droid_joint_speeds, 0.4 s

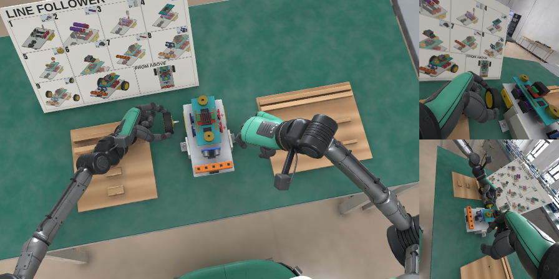R joints 34 34 -28 121 55 -87 -2, 438 -88 159, -2 1 -100, 64 77 -1, 17, tips 15 24 125, 15 70 126, 6 43 74, -10 40 66, -22 39 59. L joints 53 49 -72 84 109 -16 18, 576 101 55, 0 -81 -58, -100 0 0, 32, tips 15 -15 124, 15 -79 125, 6 -45 63, -10 -42 56, -22 -42 51. Torso joints 292. Base. Camera 171 58 1136, 30 -5 -95, -18 -98 0

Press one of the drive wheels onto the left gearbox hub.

[0.00, 0.00, 0.00, 0.00, 0.00, 0.00, 0.00, 0.82, 0.000, 0.000, 0.000, 0.000, 0.000, 0.000, 0.000, 0.000, 0.000, 0.000, 0.000, 0.000, 0.000, 0.000, 0.000, -0.03, -0.02, 0.03, -0.01, 0.03, -0.01, -0.03, 0.82, 0.000, 0.000, 0.000, 0.000, 0.000, 0.000, 0.000, 0.000, 0.000, 0.000, 0.000, 0.000, 0.000, 0.000, 0.000, 0.000, 0.000, 0.000, 0.000]
